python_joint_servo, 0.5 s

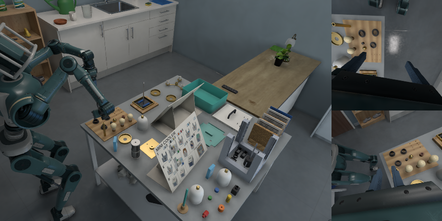R joints 127 -17 133 112 -106 -97 15, 390 -229 243, -1 71 -70, 100 0 -1, 27. L joints 105 22 -91 90 -76 94 -111, 464 53 284, 0 0 -100, 0 100 0, 110. Torso joints 366. Base. Camera 38 -1311 1193, 49 60 -63, 81 -58 8
right.servo_j([2.223, -0.300, 2.328, 1.958, -1.844, -1.686, 0.264])
right.gripper.move(0.027)
left.servo_j([1.827, 0.377, -1.595, 1.567, -1.332, 1.641, -1.946])
left.gripper.move(0.110)
torso.move(0.366)
base.move(0.000, 0.000, 0.000)

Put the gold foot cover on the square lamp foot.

right.servo_j([2.223, -0.299, 2.329, 1.959, -1.843, -1.686, 0.264])
left.servo_j([1.828, 0.376, -1.596, 1.566, -1.332, 1.641, -1.947])
base.move(0.005, -0.046, 0.140)
